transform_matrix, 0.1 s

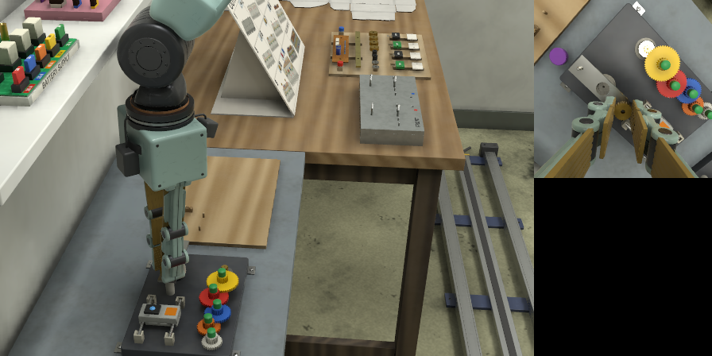R 781 35 79, 3 2 -100, -60 80 0, 22. Base. Camera 542 870 759, 9 -84 -53, -99 -10 0
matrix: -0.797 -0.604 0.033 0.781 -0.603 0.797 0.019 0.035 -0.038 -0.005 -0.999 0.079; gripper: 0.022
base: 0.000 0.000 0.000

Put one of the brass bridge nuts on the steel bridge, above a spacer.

matrix: -0.919 -0.393 0.037 0.782 -0.392 0.920 0.019 0.036 -0.042 0.003 -0.999 0.079; gripper: 0.000
